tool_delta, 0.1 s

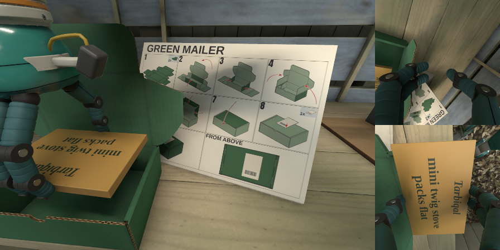R -158 138 167, 1 100 -1, -14 -1 -99, 104, tips 0 -63 146, 12 58 147, -12 58 147. L -349 -8 304, 10 90 43, -32 -38 87, 30, tips 0 24 146, 12 -23 146, -12 -23 147. Base. Head -20 30. Camera 1059, 0 50 86, 100 0 0

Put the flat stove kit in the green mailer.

R472487508501498493485t500529501i500477501m500477501 L500500500500500500501i500500500m500500500 B500500500
